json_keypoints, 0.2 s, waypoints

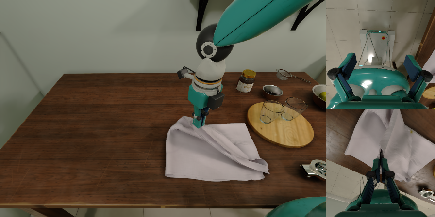R 256 -455 143, -1 1 -100, -82 -57 0, 2. L 437 -36 232, 0 0 -100, 0 -100 0, 96. Camera 357 -134 506, 1 -72 -69, -100 0 -1
{"right": {"points": [257.1, -455.6, 262.9, 265.4, -448.4, 142.9, 247.2, -461.1, 142.9]}, "left": {"points": [437.3, -35.9, 351.7, 437.2, -93.9, 231.6, 437.3, 22.1, 231.7]}}

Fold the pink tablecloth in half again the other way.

{"right": {"points": [279.2, -429.0, 252.0, 290.7, -422.2, 132.1, 268.3, -433.3, 131.9]}, "left": {"points": [437.4, -36.0, 351.6, 437.3, -94.0, 231.6, 437.4, 22.0, 231.6]}}
